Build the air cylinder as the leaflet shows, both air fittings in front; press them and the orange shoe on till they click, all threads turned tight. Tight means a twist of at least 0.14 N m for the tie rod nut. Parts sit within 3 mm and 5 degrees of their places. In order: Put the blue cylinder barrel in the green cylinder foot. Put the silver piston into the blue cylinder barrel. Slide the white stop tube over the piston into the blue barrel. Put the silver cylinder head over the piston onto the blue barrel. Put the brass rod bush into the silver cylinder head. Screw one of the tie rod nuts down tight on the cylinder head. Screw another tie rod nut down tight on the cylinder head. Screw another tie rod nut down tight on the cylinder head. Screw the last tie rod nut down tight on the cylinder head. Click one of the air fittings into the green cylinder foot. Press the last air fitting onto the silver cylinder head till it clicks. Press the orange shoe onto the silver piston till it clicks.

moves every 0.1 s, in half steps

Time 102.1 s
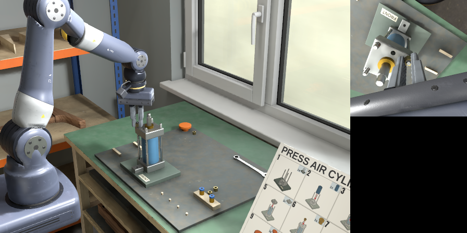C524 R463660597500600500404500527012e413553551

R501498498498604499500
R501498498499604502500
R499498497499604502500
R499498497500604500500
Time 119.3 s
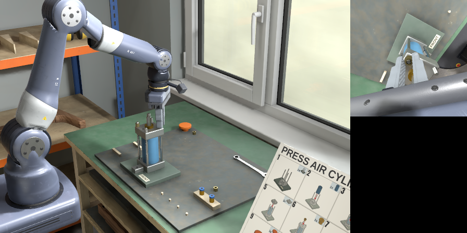C524 R482659593501600500478500402013e423557553

R499500497
hold
R499500497500526500500
R499500497500572500500
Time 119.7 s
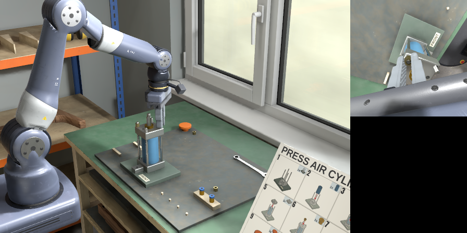C524 R482659593501600500463500407012e423557553

R499500497500604500500
R499500497500612500500
R499500497500614500500
R501500498500614500500
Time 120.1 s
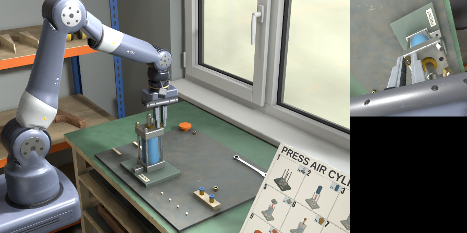C524 R482659593501600499406500467012e423557553

R501500498500614500500
R501500498500614500500
R501500498500616500500
R501500498500614500500
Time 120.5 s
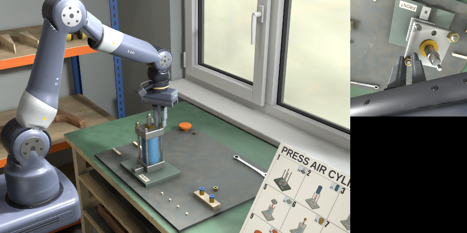C524 R482659593500600499414501551012e423557553

R501500498500614500500
R501500498500614500500
R501500498500614500500
R501500498500614500500
